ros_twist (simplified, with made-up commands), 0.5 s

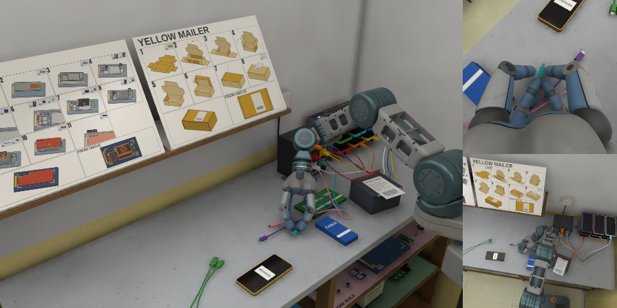R 252 -493 24, 53 40 -75, 0 -88 -47, 22, tips 0 -24 158, 25 0 158, 0 17 158, -10 0 157. Base. Camera 1111 220 854, -57 -67 -47, -76 65 -1

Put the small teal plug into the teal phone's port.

twist: {linear: {x: -0.013, y: -0.007, z: 0.027}, angular: {x: 0.00, y: 0.00, z: 0.00}}
gripper: {position: 0.025}
thumb: {thumb_x: 0.000, thumb_y: 0.004, thumb_z: 0.000}
index: {index_x: -0.003, index_y: 0.000, index_z: 0.000}
middle: {middle_x: 0.000, middle_y: 0.000, middle_z: 0.000}
ring: {ring_x: -0.021, ring_y: 0.000, ring_z: -0.001}
cmd_vel: {linear: {x: 0.000, y: 0.000}, angular: {z: 0.000}}
